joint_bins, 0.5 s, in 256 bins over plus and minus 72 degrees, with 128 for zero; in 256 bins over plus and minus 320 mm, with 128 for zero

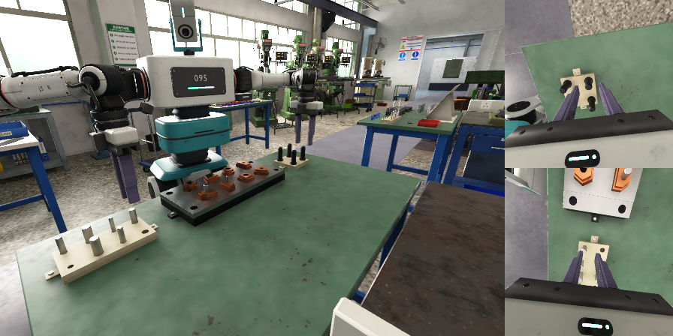R joints 81 72 -76 120 90 -95 -53, 380 -323 925, 1 1 -100, 98 18 1, 30. L joints 96 91 -93 131 -89 92 -40, 307 377 920, 0 0 -100, 98 18 0, 48. Torso joints 344. Base. Camera 966 -387 1184, -75 55 -36, 60 80 -2

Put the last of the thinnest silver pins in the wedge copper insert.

118 139 124 124 121 141 113 59 128 128 128 128 128 128 128 95 128 128 128 128
